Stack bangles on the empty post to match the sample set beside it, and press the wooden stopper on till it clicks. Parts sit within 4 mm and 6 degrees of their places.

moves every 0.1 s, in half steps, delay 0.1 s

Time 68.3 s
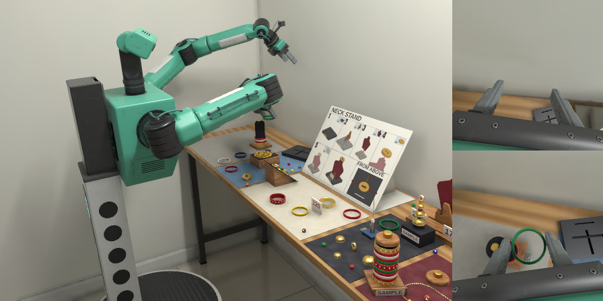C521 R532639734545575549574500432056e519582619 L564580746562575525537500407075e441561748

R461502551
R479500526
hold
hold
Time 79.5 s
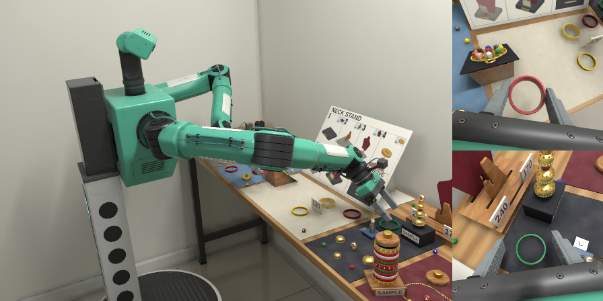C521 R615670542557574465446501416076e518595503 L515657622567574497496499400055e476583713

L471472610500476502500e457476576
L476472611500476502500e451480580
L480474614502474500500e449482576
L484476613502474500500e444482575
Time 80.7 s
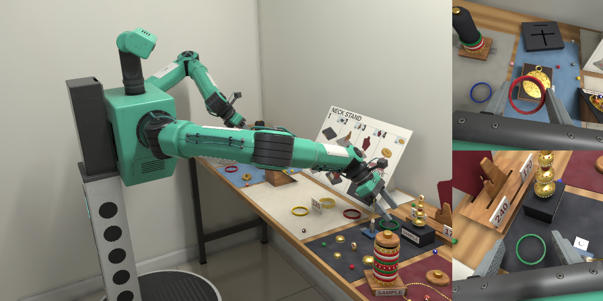C521 R614670542557574465446501416076e518595503 L511644692559574531547500412055e438575757

L523486612500476500500e448500531
L527488609500476500500
L528488608500478500500
L530492606500478500500
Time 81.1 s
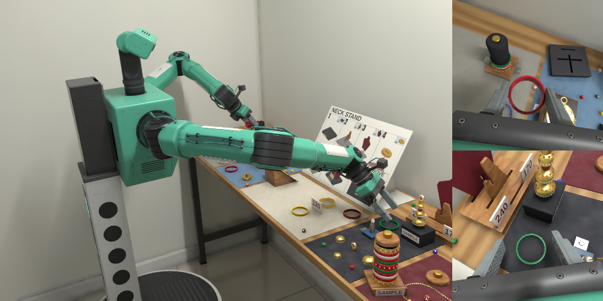C521 R614670542557574465447501416076e518595503 L516641715553575541561500421055e427576763

L534494605502480500500e482506511
L535496601502482500500e489504507
L526498580501486498500
L514500558500490498500
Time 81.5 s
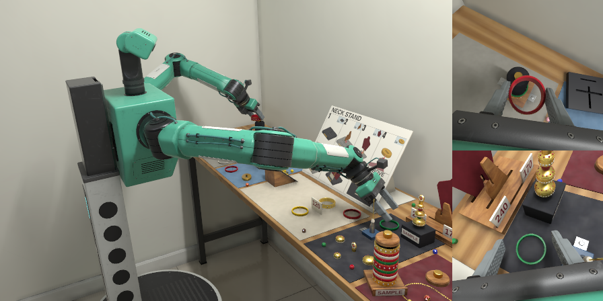C521 R615670542557574465447501416076e518595503 L524640737547575548572500430055e424577765

L504500532500494500500
L499498513
hold
hold
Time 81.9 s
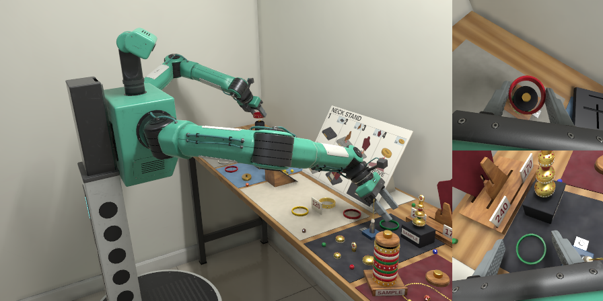C521 R614670542557574465447501416076e518595503 L525641743545575549574500433055e424578765

hold
hold
L498498499
hold
hold
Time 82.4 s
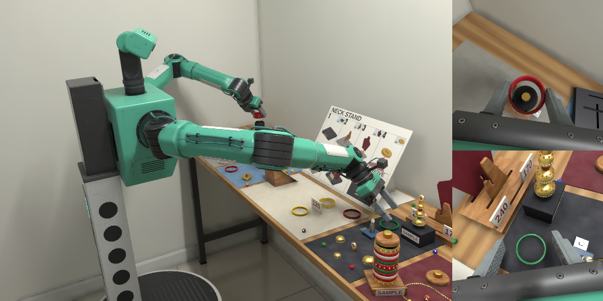C521 R614670542557574465446501416076e518595503 L525640742545574549574500433055e424578765

hold
R498504500498500500500 L498508500
R498510500 L500518500
R496514501 L500526500
R496516501 L498530500
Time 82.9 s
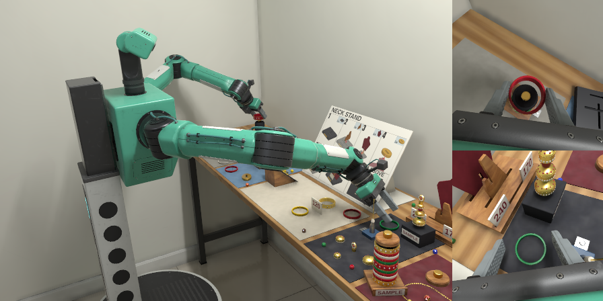C521 R614672542557574464446500416076e519596504 L526644742545574549574500433055e425580765

R496518501 L496536501
R498518500 L498540500e516518496
R498516500 L498548500e516518496
R498512499 L498552500e517522496
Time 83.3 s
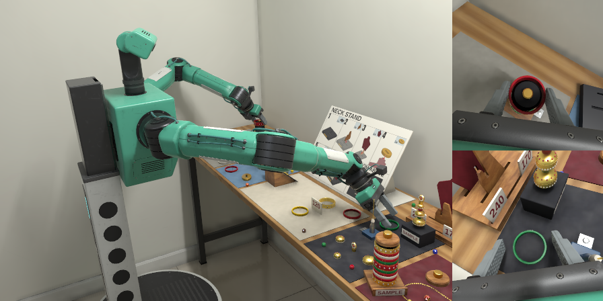C521 R614677542557574464446500416076e520597505 L526653742545574549574500433055e427583765

R498508500 L496550501
R498506500 L496544501
R496504501 L496534501
R496502501 L498524500
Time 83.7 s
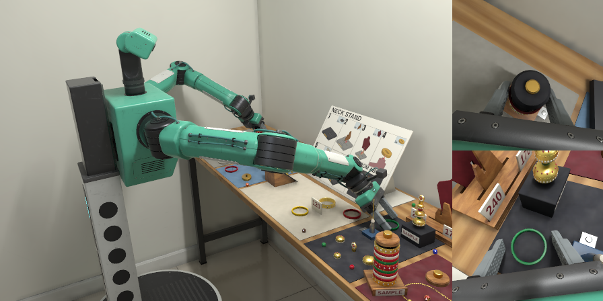C521 R614679542557574464446500416076e520598505 L525662742545574549574500433055e428588765

L498510500
R498498500
hold
R498498500500500500480
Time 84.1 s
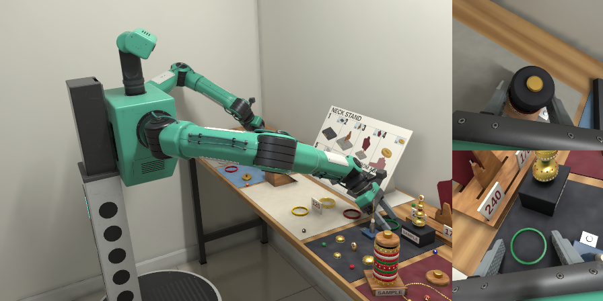C521 R614679542557574464446500416076e520598505 L526664742545574549574500433055e429589765

hold
hold
hold
L498498500500500500519
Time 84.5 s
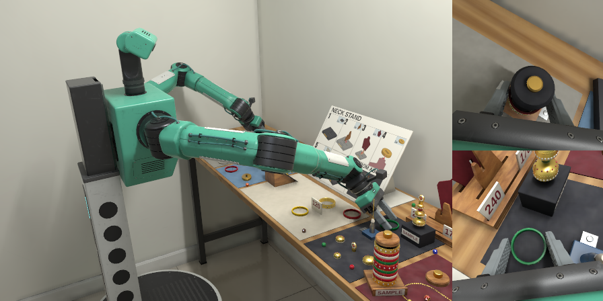C521 R614679542557574464446500416057e520598505 L526664742545574549574500433055e429589765

hold
hold
hold
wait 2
L481490482
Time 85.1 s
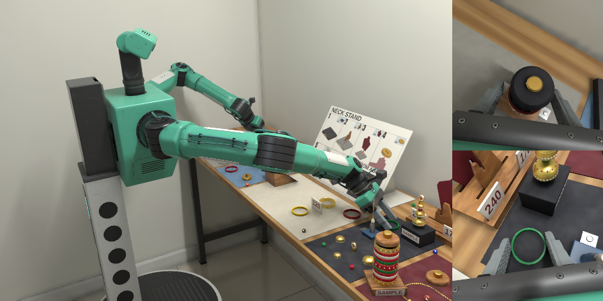C521 R614679542557574464446500416056e520598505 L526664742545575549574500433074e429589765

L466480461
L450474438499500502500e500480498
L440474424494500508500e503474495
L437478412485500514500e508480492
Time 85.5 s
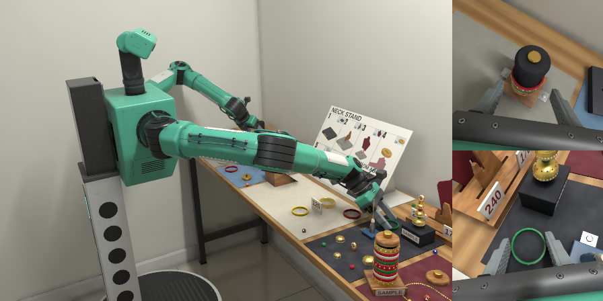C521 R614679542557574464446500416056e520598505 L517659731544576548574500433074e428585765

L436486406480500519500e511488493
L439492404477500522500e521492487
L440500399473500523500e527496483
L442506397473500525500e531504484
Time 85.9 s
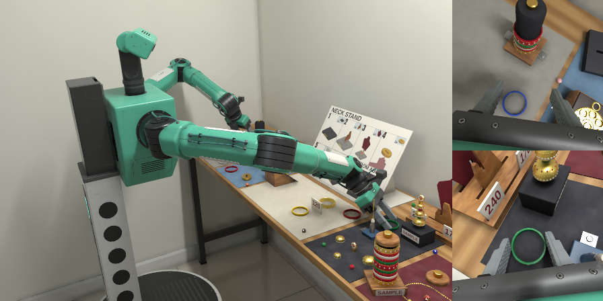C521 R614679542557574464446500416056e520598505 L504658711532588535574500433074e431583763

L442510397473500525500e533506484
L446516396473500523500
L448524397474500521500
L454534402480500519500
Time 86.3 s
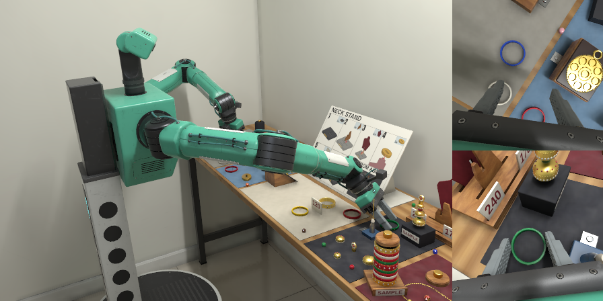C521 R614679542557574464446500416056e520598505 L493661690516597518574500433074e439586759

L460540411485500514500
L472542437490500509500
L481540464e527524483
L490524486
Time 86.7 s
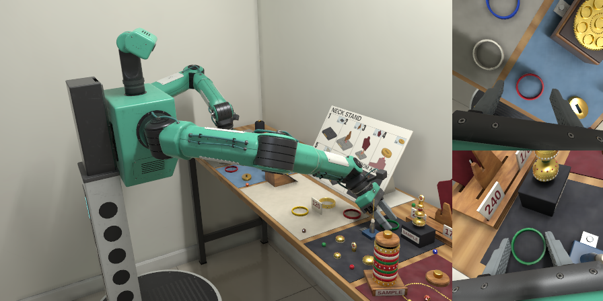C521 R614679542557574464446500416056e520598505 L487670676509599511574501433074e447592753

hold
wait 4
L499498502
hold
hold
